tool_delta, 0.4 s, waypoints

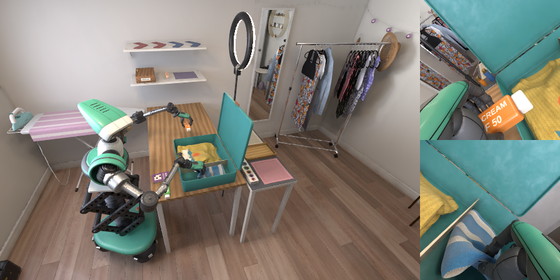R -42 1032 1052, 29 95 10, 90 -31 31, 7, tips 18 30 125, 22 52 126, 9 52 127, -12 46 120, -28 49 109. L -178 879 1455, 14 99 4, -95 15 -27, 40, tips 15 -17 125, 22 -71 125, 4 -71 125, -12 -72 122, -27 -88 110. Base. Camera 1895, 1 58 82, 100 -2 0

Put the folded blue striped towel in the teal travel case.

R503472514511499502493t503544477i497475487m496486492r500499500l500500500 L500500499500500500485t501485497i500508498m500503499r500502500l500499500 B500500500
